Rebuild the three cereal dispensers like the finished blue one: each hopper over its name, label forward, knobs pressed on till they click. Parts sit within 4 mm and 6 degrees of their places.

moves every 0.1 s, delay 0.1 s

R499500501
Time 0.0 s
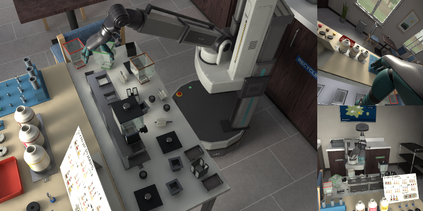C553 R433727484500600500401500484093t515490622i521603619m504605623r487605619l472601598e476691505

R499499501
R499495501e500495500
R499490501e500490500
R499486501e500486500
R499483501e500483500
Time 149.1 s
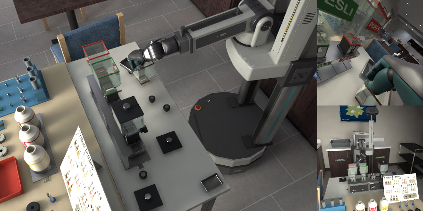C553 R469782517490599508420488559000t515540622i523553621m507553623r492528565l483531557e521733508

R508541458500476500500
R505542462499473501500
R503544467499471501500
R501542475500469501500
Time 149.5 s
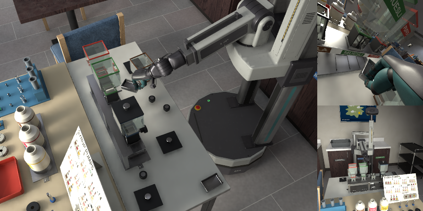C553 R472799500487599505404486526000t515540622i524553621m508553623r492529564l483531557e527748505

R497539484499466501500
R495531496499467500500
R493520507499473501500
R492513512499477501500i498494498m497487493
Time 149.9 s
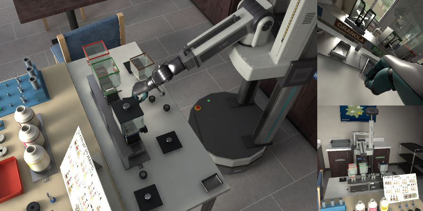C553 R471813494486599500402486485000t516540622i524553621m508553623r492529564l483531557e525757511

R490510511499481501500
R489509508499485501500
R491507505499491501500
R496504503499496501500
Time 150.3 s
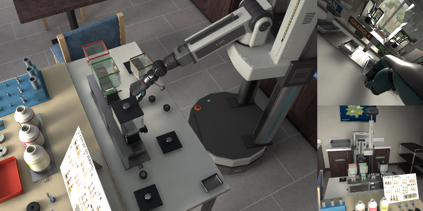C553 R468818497485599495411485458000t515540622i524554621m508553623r492529564l483531557e519761522

hold
hold
hold
hold
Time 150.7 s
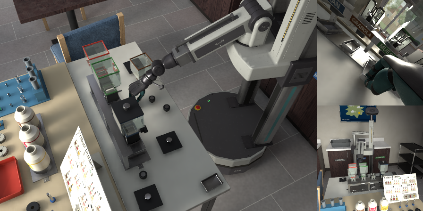C553 R467819498485599494412484455000t515540622i524554621m508553623r492529564l483531557e518763523

hold
R499500501
hold
Rt503520490m497486492
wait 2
R498503502501499499500t503520491m499488493
R497506503502499498500
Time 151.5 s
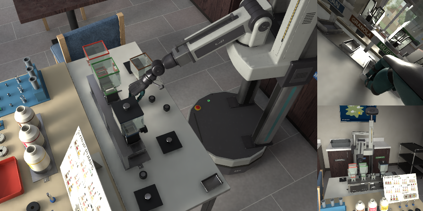C553 R467819498485599494412484455000t516541621i524554621m506552623r492529564l483531557e518763523

R497507502501499498500
R499506501
R499506500
R499506500
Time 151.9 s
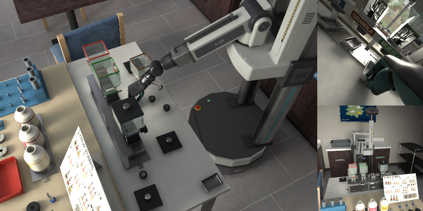C553 R466821499487599495413486453000t516540622i524554621m506552623r492529564l483531557e516764523

R499504500
hold
R500500501
hold
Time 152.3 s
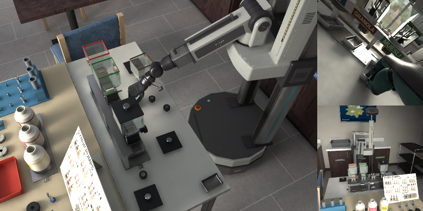C553 R466823499487599495413486453000t516540622i524554621m506552622r492529564l483531557e516766523

R499499501
R499492500
R499486500
R500489501
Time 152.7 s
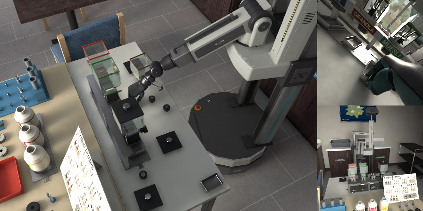C553 R466821499487599495413486453000t516540622i524554621m506552622r492529564l483531557e516763523

R500496501
hold
hold
R500501500500496496500
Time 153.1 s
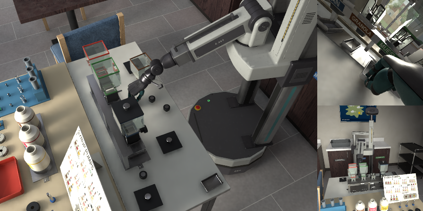C553 R466819499487599495413486453000t516540622i524554621m506552622r492529564l483531557e516762523

R500503500501493493500
R500504500500494494500t502520491m499489494
R500505501
R499506501
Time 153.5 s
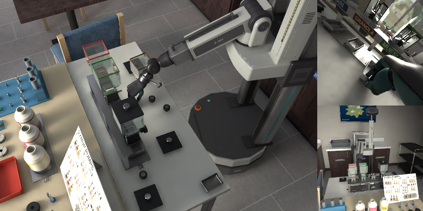C553 R467820499495600495416493447000t516540622i524554621m503552622r492529564l483531557e512762525

R499506501t501520491m503492496
hold
hold
Rm500489494
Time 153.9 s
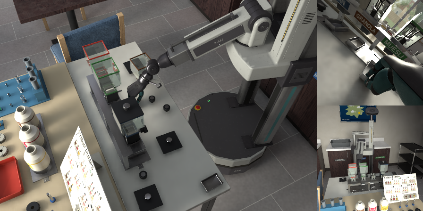C553 R467822499495600495416493447000t516541622i524554621m505552623r492529564l483531557e512764525

hold
R498500500
R493500497501500501500
R488500494
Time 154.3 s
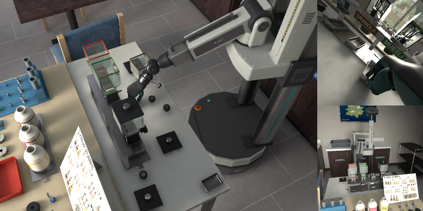C553 R466822499495600495416493447000t516540622i524554621m504552622r492529564l483531557e511764524

R483500493501500501500
R481500492501500501500t500519491
R482500492501500501500
R485500493501500501500t499515493i499494498m501492495
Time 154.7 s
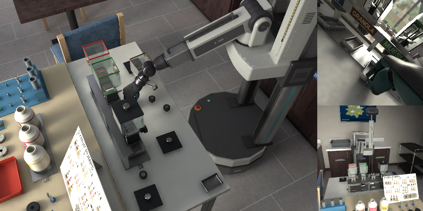C553 R460822496493600497416493447000t516540622i524554621m504552623r492529564l483531557e506764521

R491500496t500505498i500498499m501497498r500500499l500500501
Rt501500500i500501500m500501500r499500500l499500500
Rt500499500r499500500l501500500
Ri500501500m499501500r501500500l501500500
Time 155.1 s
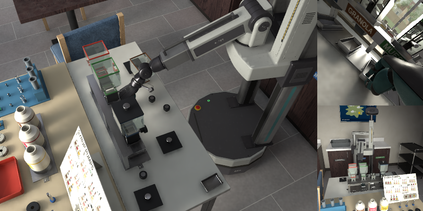C553 R456823494493600498416492447001t516539622i524555621m504553623r492529564l482531556e503764519

Rt500499500r501500500
Rt500498500i500503501m499503500
Rt500494499i500506501m500507500r499500503l500500502
Rt500495500m502507500r499499505l500500508
